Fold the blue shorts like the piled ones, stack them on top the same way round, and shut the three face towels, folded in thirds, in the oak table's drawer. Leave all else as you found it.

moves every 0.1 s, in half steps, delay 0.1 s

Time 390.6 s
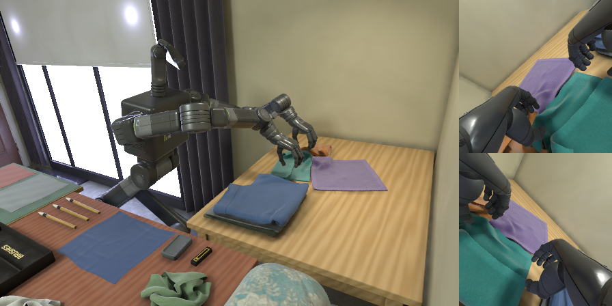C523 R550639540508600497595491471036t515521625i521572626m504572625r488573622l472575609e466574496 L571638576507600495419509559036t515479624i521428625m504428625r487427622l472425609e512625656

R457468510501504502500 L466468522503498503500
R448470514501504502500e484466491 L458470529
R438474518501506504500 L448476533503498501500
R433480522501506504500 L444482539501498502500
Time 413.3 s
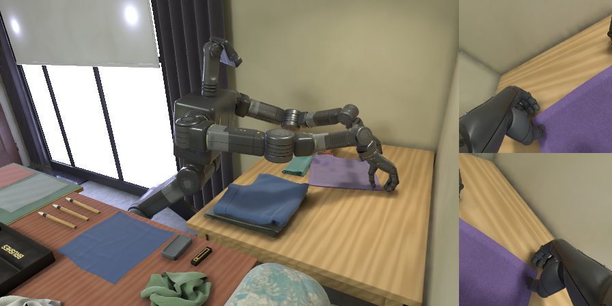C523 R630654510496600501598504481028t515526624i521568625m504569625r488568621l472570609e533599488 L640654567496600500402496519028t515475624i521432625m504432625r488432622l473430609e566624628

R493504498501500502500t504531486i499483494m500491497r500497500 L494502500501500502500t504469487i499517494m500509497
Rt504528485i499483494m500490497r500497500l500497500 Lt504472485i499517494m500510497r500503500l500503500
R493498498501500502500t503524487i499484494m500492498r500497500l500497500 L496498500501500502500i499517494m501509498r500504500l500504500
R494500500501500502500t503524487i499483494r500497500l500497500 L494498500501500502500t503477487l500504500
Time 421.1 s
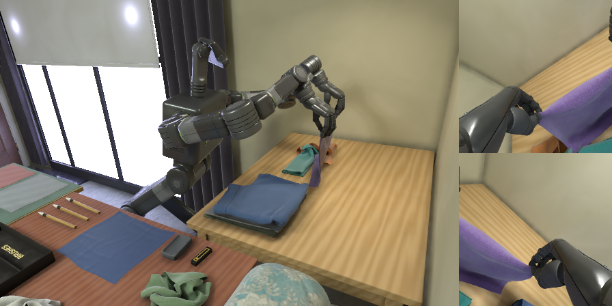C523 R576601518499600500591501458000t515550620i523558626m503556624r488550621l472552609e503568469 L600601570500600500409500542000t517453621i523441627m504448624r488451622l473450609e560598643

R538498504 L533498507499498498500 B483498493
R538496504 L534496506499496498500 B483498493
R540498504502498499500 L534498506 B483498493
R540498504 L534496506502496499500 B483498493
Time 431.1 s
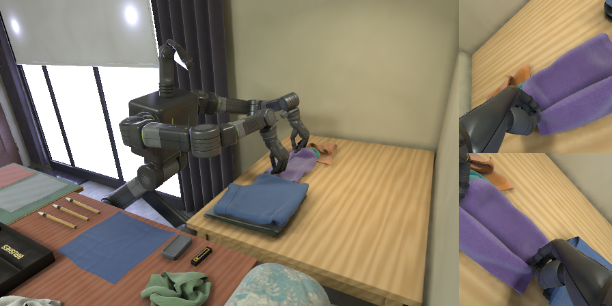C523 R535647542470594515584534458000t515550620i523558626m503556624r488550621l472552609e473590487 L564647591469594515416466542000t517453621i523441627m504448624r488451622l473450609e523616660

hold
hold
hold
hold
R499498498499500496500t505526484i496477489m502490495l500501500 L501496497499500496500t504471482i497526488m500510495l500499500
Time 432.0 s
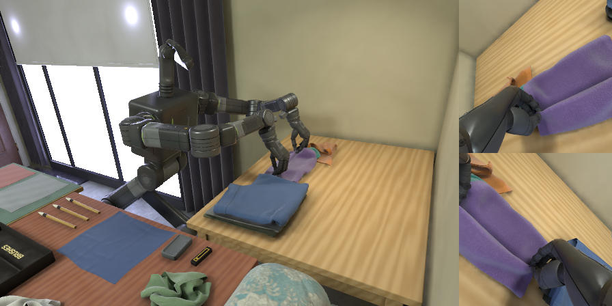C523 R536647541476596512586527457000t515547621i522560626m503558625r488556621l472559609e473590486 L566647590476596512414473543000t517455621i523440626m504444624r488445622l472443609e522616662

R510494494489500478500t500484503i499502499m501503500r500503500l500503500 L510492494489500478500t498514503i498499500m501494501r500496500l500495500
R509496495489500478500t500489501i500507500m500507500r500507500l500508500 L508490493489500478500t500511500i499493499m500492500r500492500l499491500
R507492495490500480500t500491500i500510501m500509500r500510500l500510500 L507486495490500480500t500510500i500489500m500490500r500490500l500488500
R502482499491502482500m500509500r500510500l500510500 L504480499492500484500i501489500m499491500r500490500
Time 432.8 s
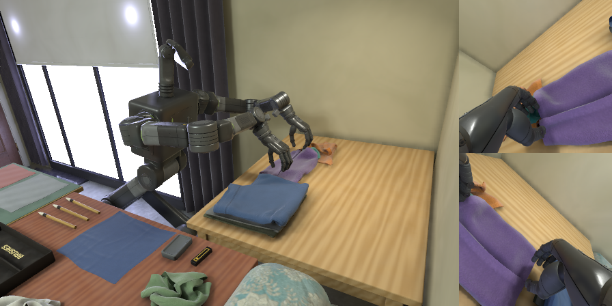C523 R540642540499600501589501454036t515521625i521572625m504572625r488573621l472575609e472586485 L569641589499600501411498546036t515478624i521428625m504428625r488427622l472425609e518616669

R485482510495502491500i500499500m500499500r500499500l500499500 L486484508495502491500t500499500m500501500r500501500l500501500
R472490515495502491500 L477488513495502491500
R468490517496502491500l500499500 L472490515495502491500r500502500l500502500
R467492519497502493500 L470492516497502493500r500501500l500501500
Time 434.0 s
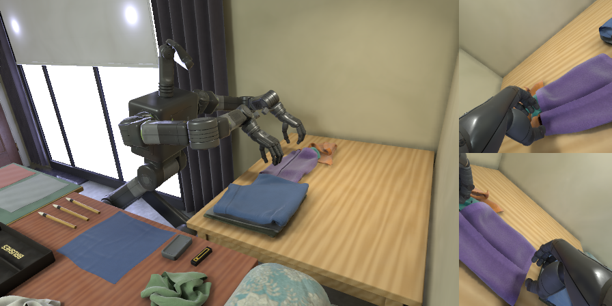C523 R532638545509600496588491453034t515522625i521571625m504571625r488572621l472574609e472584487 L563638593508600496413509548034t515478624i521429625m504429625r488429622l473427609e512614678

R477522513 L485524499499506498500
R474526516500498500500 L482528498499508498500
R472530517 L481532496499508498500
R472530517 L481530495499508498500
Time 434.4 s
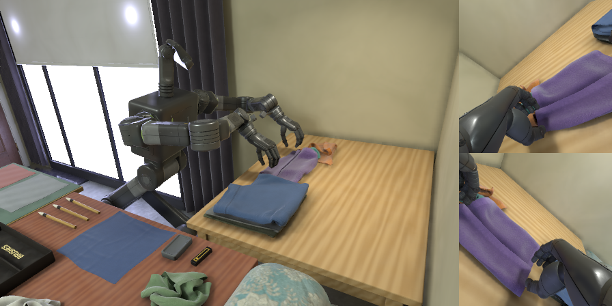C523 R529643547508600496588491453034t515522625i521571625m504571625r488572621l472574609e473585487 L560643593509599495415510551034t515478624i521429625m504429625r488429622l473427609e510614680

R475526514 L483526496499506498500
R481520512500498500500 L487518499499506498500
L491510499
R494502502
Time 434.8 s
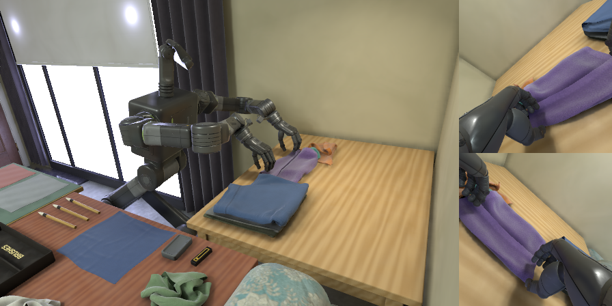C523 R525648550508600496588491454034t515522625i521571625m504571625r488572621l472574609e474588489 L558648592510599494417511555034t515478624i521429625m504429625r488429622l473427609e508615682

hold
L497498499
hold
R497500499 L497500499
R497504499 L497504499
R497510499 L497510499
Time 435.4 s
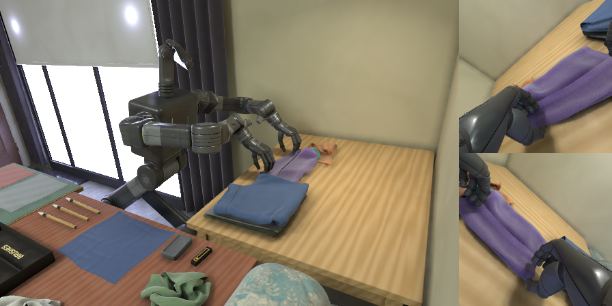C523 R525648550508600496588491454034t515522625i521571625m504571625r488572621l472574609e474589489 L558648592510599494417512555034t515478624i521429625m504429625r488429622l473427609e508616683

R499516498 L497514499
R497520499 L497518499e499498503
R497520499 L497518499
R497518499 L500516500
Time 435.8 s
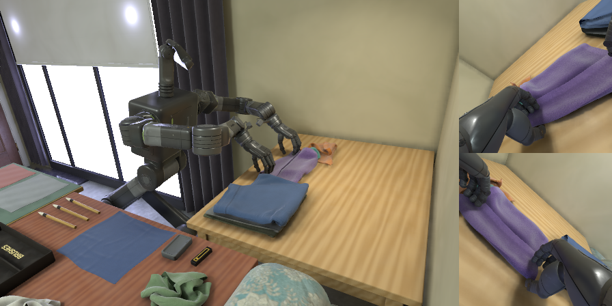C523 R525652550508600496588491454034t515522625i521571625m504571625r488572621l472574609e474590489 L558652592510599494417511555034t515478624i521429625m504429625r488429622l473427609e507616683

R498514501 L498514501
R498508501 L497510499
R497506499
Li500501500
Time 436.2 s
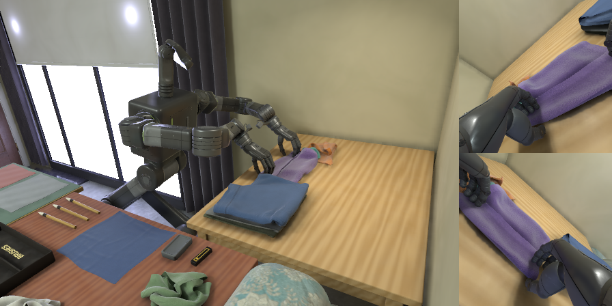C523 R525653550509600496588490454033t515523624i521571625m504571625r488572621l472574609e474592489 L558653592510599493417512555033t514477624i521429625m504429625r488429622l473427609e507616683

Lt501500500
Ri500500501m499500501 Lm500501500
Rt500502500i500498501m500498501r500498500l500498500 Lt501498500i500502500m500503500r500502500l500502500
R499506498t501507499i500498500m500499500r500495500l500494500 Lt501494499i500503499m500502499r500505500l500505500
R499506498499500498500t502519495i500491497m500495498r500494500l500494500 L499506498499500498500t502485497i500507499m500504499l500505500
R499506498t503530489i500485495m500491497r500495500l500495500 L501504497t503473492i499513497m500506498r500504500l500504500
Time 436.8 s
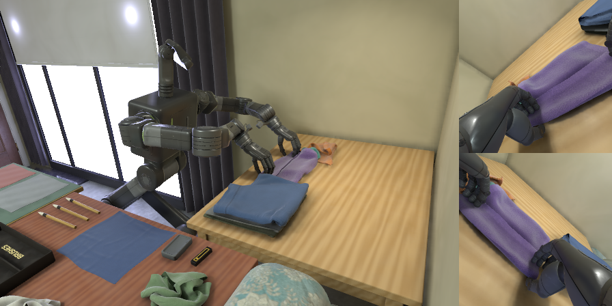C523 R525654550509600496588490454028t515527624i521569626m504570625r488568621l472570610e474592489 L558654592510599494417512555028t515474624i521431625m504431625r488432622l473430609e507616683

R499504498499500498500t504533485i499481494m500490497 L501502497499500496500t504464484i499520494m500510497
R497502499497500499500t503526487i499483495m500491498r500498500l500498500 L499502498499500496500t504470484i499520493m500511497r500503500l500504500
R497502499497500497500i499484495m500493498r500498500l500498500 L497502499497500497500t503478488i500517494r500504500l500504500
R499502498t503521489i500482494m500493498r500496500l500496500 L500502500497500497500t503480489m501508498r500504500l500504500
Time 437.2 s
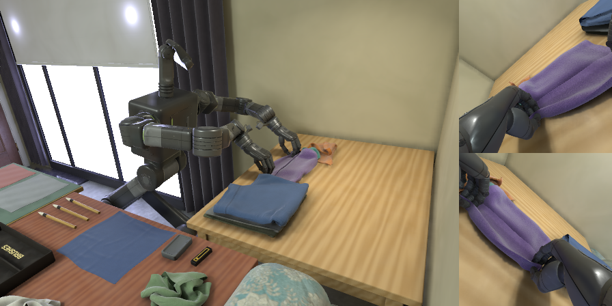C523 R525654550511599495588488454001t517546619i520562624m504562623r488564621l472566610e475592490 L558654591513599492418515555001t517454618i520438624m504438623r488437622l472434609e507617683

R499504498499500496500t503522488i500481493m501492498r500496500l500496500 L500502500497500497500t503479488i500519493m501508498r500504500l500504500
R501504497499500496500r500496500l500496500 L499502498498500494500t502479489i499519493m500508498r500503500l500504500
R499504498498500494500t503523487i499480493m500492498r500497500l500497500 L499502498498500494500t502477488i498520493m500509498r500503500
R499504498498500494500t503524486i499478492m500492497 L499502498495500493500t503476486i498521492m500509497l500502500
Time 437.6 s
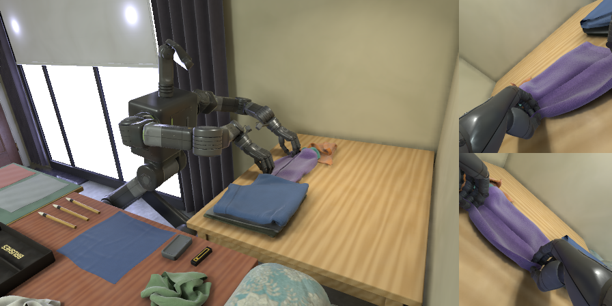C523 R526654550514599493588485454000t518547619i521562624m504560623r488559621l472561610e475592490 L559654591516598490418519554000t517454619i521438624m504440624r488441622l473439609e506616684

R499504496495500493500t503525485m500491497r500498500l500498500 L499502498495500491500t503475485i499523491m500510496r500503500l500502500
R499504496495500493500t502526484i498477491r500498500l500498500 L500502500494498490500t504473484i500524490m500510496l500503500
R499502498495500491500t502527484i496477491m501492497r500498500 L498502501494498490500m501510496r500502500
Rm501492497r500498500l500498500 L498502501495500493500m501510496r500502500
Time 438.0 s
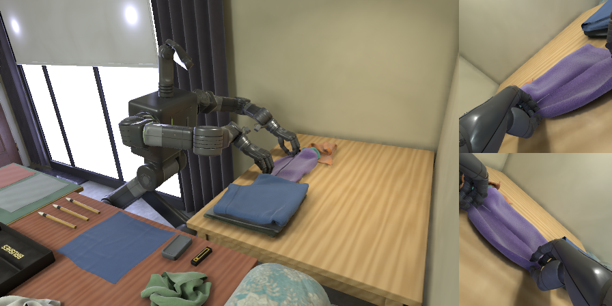C523 R526654549518598491587479455000t519547619i526561625m504557623r488557621l472559610e475592491 L559654591522597486419526553000t517454620i522439625m503442624r488444622l473442610e504617686

R497504499t502527484i495477490m500492497 Lt503472483i496524490m501511496l500501500
Ri499475489m500491497r500498500l500498500 L499502498499500498500r500502500l500501500
Rt505527483i501474489 Lt503472483
Lt504471482i496525489m501512495r500502500l500502500
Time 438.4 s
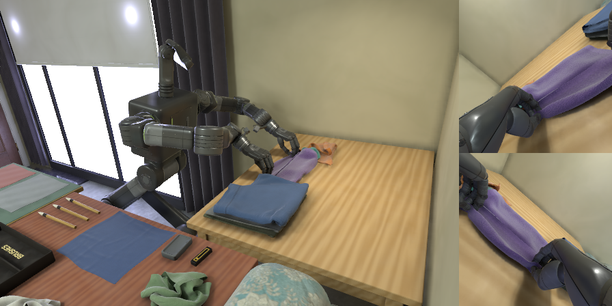C523 R527654549521597490586477455000t518548619i524562626m503556623r488554621l472557610e475592491 L559654591525596484420529553000t517453620i523440626m504442625r488446622l473444609e503617687

R497502499500500500500i496474489r500499500l500499500
Rm501491496
Rt502528483 Lt503470482
hold
R499500498 L497498499501500502500i494525489
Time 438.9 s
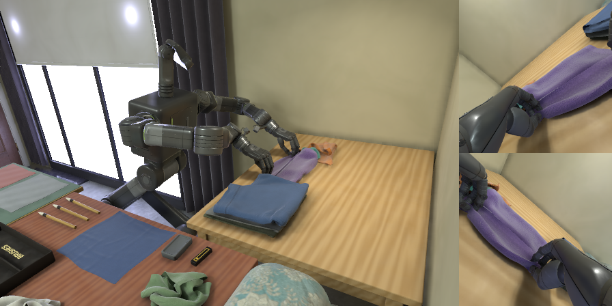C523 R527654549521597489586476455000t518548620i523562626m503555623r488554621l472556610e475592491 L560654591525596484420529553000t518453620i526440626m505442625r488447622l473445609e503617687

R500492496t503528482i497473488r500499500l500499500 L501490497501500504500t503470481m500513494r500501499l500501500
R506482493m501490496 L504480494i495526488
R510472492 L510470492503500503500i497527488r500501500
R513466489i499472488 L512464491504500505500
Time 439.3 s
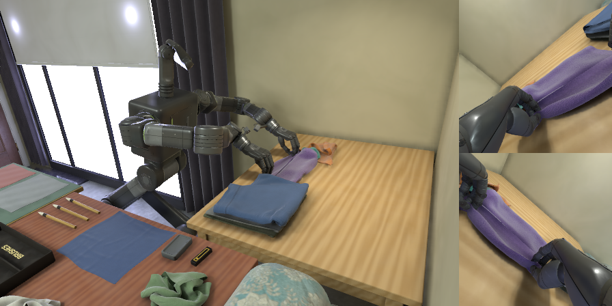C523 R527653549521597489586477455000t517549620i521563626m503555623r488553621l472555610e475591491 L560653591523596485420528553000t516453621i522439626m505443625r488448621l473446609e504617686

R513466489 L515462490505500507500r500501500
R516468487501500502500i499472488 L517464489505500507500t504469481
R518468486505500507500t504529482 L521466488505498509500m500513494l500501500
R521470483506500510500i499472488r500499500l500499500 L523468487509498512500
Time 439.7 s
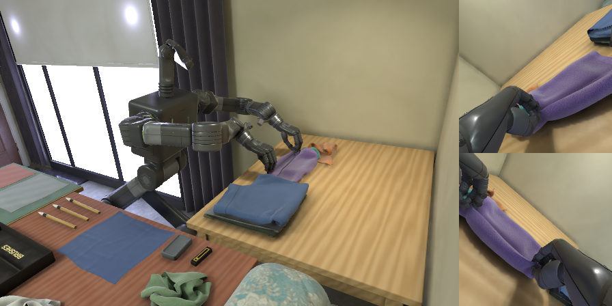C523 R530647547520597490586477455000t517549620i521563626m503555624r488553621l472555610e474587490 L563646589519597487419523554000t517453621i524440626m505443625r488449622l473446609e508616682

R523470482507500512500 L524468484509498512500t504469480i496528488r500501500
R527476481508500514500t503529481i497471488m502490495 L526472484509498512500
R527482481508500514500t504530481 L528478483509498512500t504468480
R529490480508502514500i498471487m501489495r500499500 L530484482510500513500i498528487m501513494l500501500
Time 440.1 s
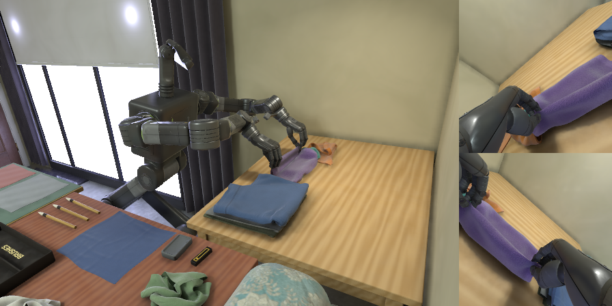C523 R535642544512599494588486454000t517549621i522563627m504555624r488552621l472554610e473584487 L568641586512599493417514553000t516453621i522440627m504444625r488449621l473447609e514617675

R533494479508502514500l500499500 L531486481510500515500
R534496478508502516500 L531488481510500515500r500501500
R534496478508502516500i498471487 L533490479510500513500
R533498479508502514500 L531494479510500513500t505467479m500513493
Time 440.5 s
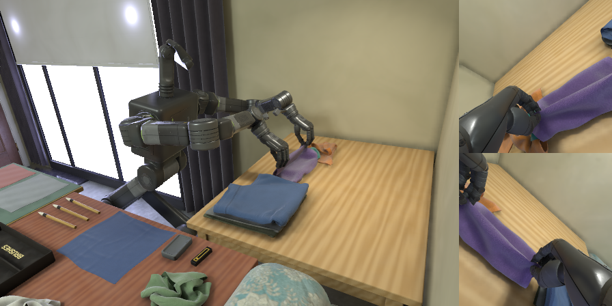C523 R541641540502600499588498453000t517549621i521562627m503555624r488551621l472553610e473584487 L574639583502600499416502554000t516453621i521440627m505444626r488450621l473448609e521616664

R529502480507500512500 L530498482507500512500
R527508481507500512500 L528502483507498512500
R527514481506500510500 L526508484508498510500i498529487
R523518482506500510500 L522510485507500508500
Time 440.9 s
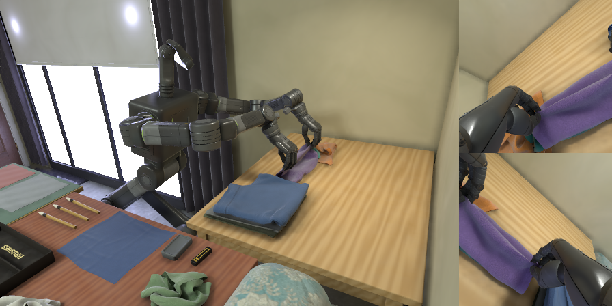C523 R548642536491599505588510453000t517549621i521562627m503555624r488551621l472553610e474586489 L580639579491600505416490553000t516453621i521440627m504444626r488451621l473448609e526614653

R518518485505500507500 L516510487505500507500
R511514489502500506500 L512506491504500505500
hold
hold
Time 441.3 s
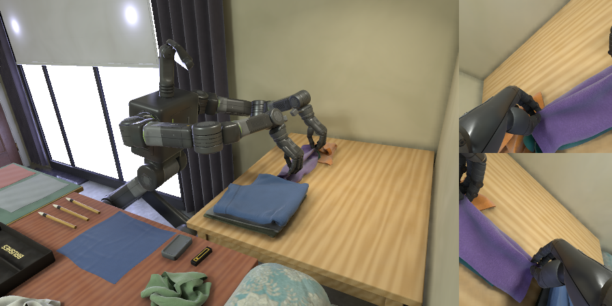C523 R551645534486599508587516453000t517549621i521562627m503555624r488551621l472553610e475589490 L583641577487599509417484553000t516453621i522440627m504444626r488451621l473448609e528614648

hold
R502502495501500502500 L500500500500500500500
R506508493503500503500 L503502497501500502500
R510514492 L505504496501500504500
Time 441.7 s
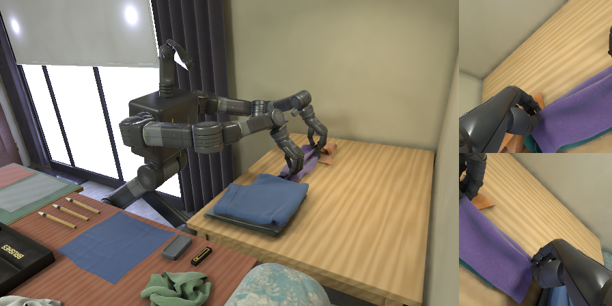C523 R552646534485599508587517453000t517549621i521562627m503555624r488551621l472553610e475589491 L583641577487599509417484553000t516453621i522440627m505444626r488451621l473448609e528614647

R508512493503500503500 L505504496504500505500m500514493
R504508494
hold
R497498499
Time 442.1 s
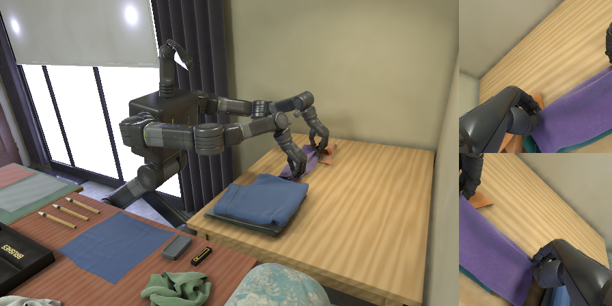C523 R553648533484598510587519454000t517549621i521562627m503555624r488551621l472553610e475591491 L584642577484598511417481553000t516453621i522440627m502444626r488451621l473448609e528614646

hold
hold
R504496494497500497500t503527483i498473488m502491495r500501500l500501500 L505496496496500495500t505470482i497527488m503511494r500499500l500499500
R510494492495500491500t501513493i499482493m501496498r500504500l500503500 L512492491494500490500t502485493i498518493m502507497r500496500l500497500
R515492490492500484500t498489502i499497498m500506500r500511500l500509500 L516488492490500485500t499508501i498502497m501496499r500492500l499489500
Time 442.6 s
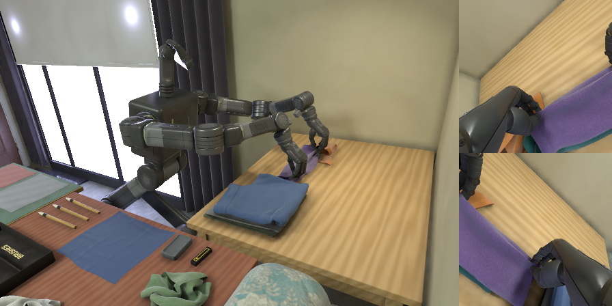C523 R554648532484598509587518454000t518548621i522562627m504555624r488551621l472553610e476590492 L585642576485598510417482553000t516453621i523440627m503444626r488450621l473448609e528614646

R515488490491500482500t497476504i498507499m500514501r500515500l500517500 L516482492489500483500t498521503i498492499m500488500r500482501l499483500
R510478492492502486500t497469503i498511498m500518500r500517500l500517500 L512474498492498486500t499529502i499487498m501484498r500486500l500484500e500492511
R503466497495502491500t498476501i499512499m500514500r500511500 L505466502495496491500t499524502i500486500m500486500r500490500
R497456503498500494500t499491500i500505500m500505500r500506500l501506499 L500462506498494494500t500509500i500494500m500494500r500492500l501493500
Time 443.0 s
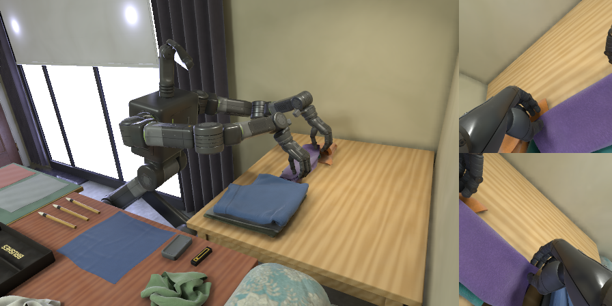C523 R557645530494600503588507452032t515523624i521570625m504570625r488569621l472571610e475588491 L589639575495600503415494553031t515476624i521430625m504430625r488434622l472430610e528613648

R496452506498498494500t500501501 L497464510t500500501
R495454508499496496500t500504501r500501500 L498464511499496498500t500497500i500501500m500501500
R495458508499494498500t500503500 L498468516501494502500i500501500
R494460511500492500500 L496470519501494502500
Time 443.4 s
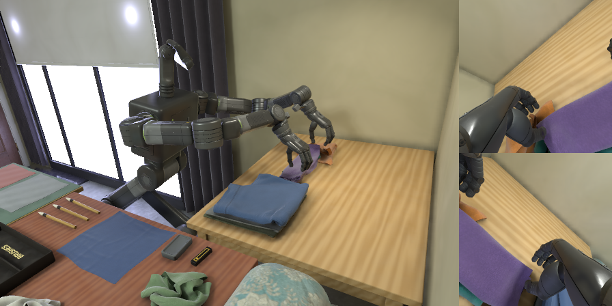C523 R557638531497600502588503453038t515520625i521573625m504573625r488572621l473575609e475585491 L589633577497600502414496551038t515480625i521427625m504427625r488427622l473425610e528611649

R491462514500490500500 L495472521501494504500t500499500
R490462519500490500500 L494472524501494504500
R487464522500490500500 L492474529501494504500
R487464527500492500500 L492474533501494502500
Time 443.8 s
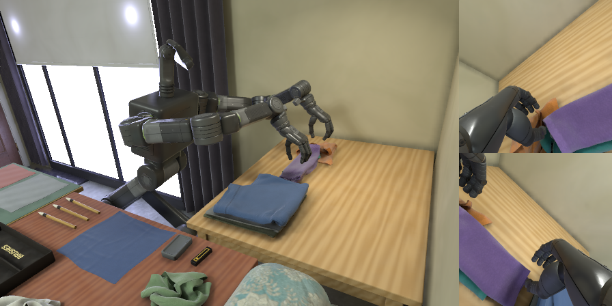C523 R556631534497600501591503458036t515522624i521573625m504573625r488573621l473575609e474581491 L589628581495600503412494547036t515479624i521428625m504427625r488427622l473425610e528609650

R487464527500492500500 L490478536501494502500
R488472524500492500500 L490482530503496503500
R488478518 L492486523
R491488510502496499500 L494490513501498502500
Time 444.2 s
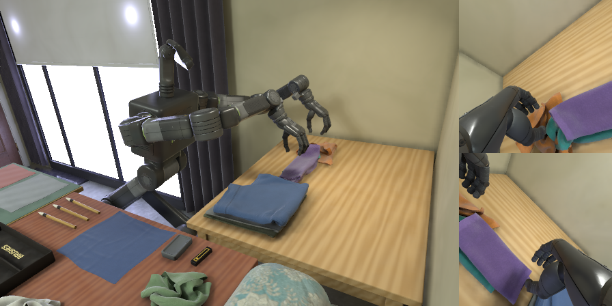C523 R554624540497600501593503464036t515522624i521573625m504573625r488573621l473575609e474577492 L587624588493600504410492543036t515479624i521428625m504427625r488427622l473425610e527607655

R495492504
hold
hold
R497498499 L504502511
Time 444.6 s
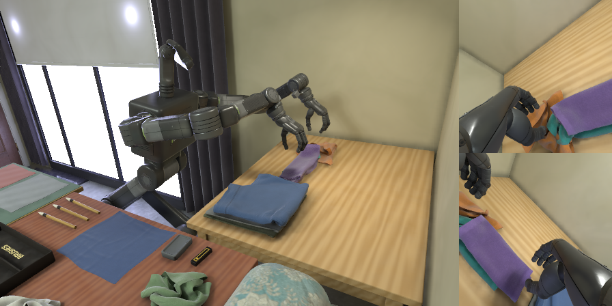C523 R554623541497600502594503465036t515522624i521573625m504573625r488573621l473575609e474577492 L587623589492600503410491543036t515479624i521428625m504427625r488427622l473425610e527607655

L515506527t500499500r500501500l500501500
L524510546499498498500m500501500
L531512557499496498500m500501500
L535514562499496496500i500501500
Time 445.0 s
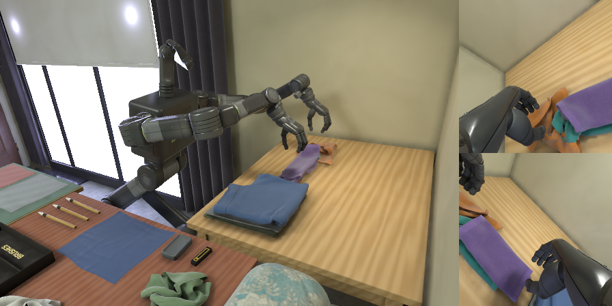C523 R554623541497600502594503465036t515522624i521573625m504573625r488573621l473575609e474577492 L591625595492600503410492542035t515478624i521428625m504428625r488428622l473426610e526607658

L535514563i500499500
L535516563501498497500i500501500
L535514562501496497500i500499500r500501500
L535514562i500501500m500501500
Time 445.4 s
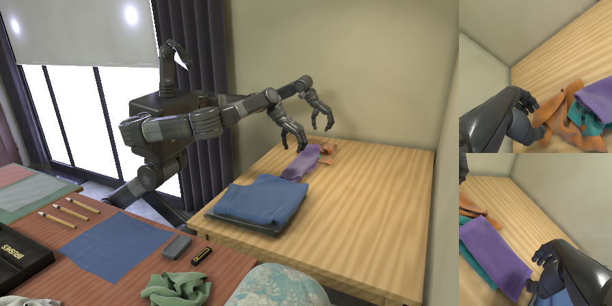C523 R554623541497600502594503465036t515522624i521573625m504573625r488573621l473575609e474577492 L598629607494600503409493540035t515478624i521428625m504428625r488428622l473426610e524608663

L534514560499496496500i500501500e490496519
L529512553
L522508539
L511502522
